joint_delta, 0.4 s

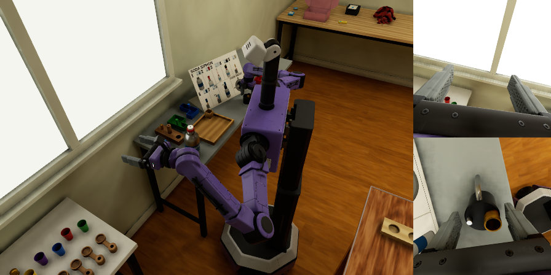R joints 115 127 61 102 -75 -101 -54, 238 -636 56, 1 0 -100, -90 43 -1, 76. L joints 128 114 96 126 76 54 -6, 445 455 542, 99 -12 -7, -12 -99 -2, 94. Torso joints 768. Base. Camera -34 1070 1253, 24 -69 -68, -96 -29 -5

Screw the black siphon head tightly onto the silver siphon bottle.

R522501453482464540479500 L500501499500500499500500 B500500500
